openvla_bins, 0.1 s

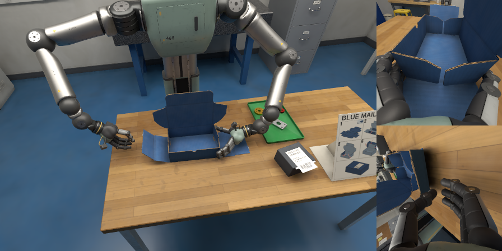R -284 78 1028, 74 42 53, -67 56 48, 8, tips 0 -14 145, 23 12 146, 0 12 146, -23 12 146. L 137 83 1068, -93 33 17, -12 -70 70, 126, tips 0 94 133, 23 -86 138, 0 -82 142, -23 -81 143. Base. Camera 869, -4 -69 -72

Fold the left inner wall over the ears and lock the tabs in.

130 133 134 129 132 124 10 128 130 127 128 128 128 128 128 128 128 128 128 128 128 128 128 128 128 255 128 126 130 128 130 129 128 130 129 128 130 129 128 128 128
